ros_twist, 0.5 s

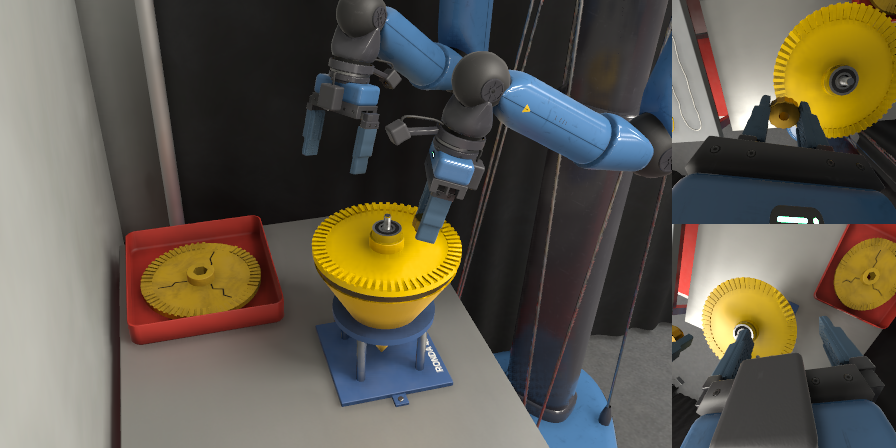R 400 -228 377, 33 3 -94, -3 -100 -5, 94. L 430 -28 347, 25 -14 -96, -78 -61 -12, 37. Base. Camera 1176 433 941, -63 -53 -56, -65 76 0

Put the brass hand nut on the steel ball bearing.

right_twist: {linear: {x: -0.010, y: -0.229, z: -0.021}, angular: {x: -0.06, y: 0.02, z: -0.66}}
right_gripper: {position: 0.094}
left_twist: {linear: {x: -0.062, y: -0.164, z: -0.023}, angular: {x: 0.21, y: 0.32, z: -0.27}}
left_gripper: {position: 0.028}
cmd_vel: {linear: {x: 0.000, y: 0.000}, angular: {z: 0.000}}
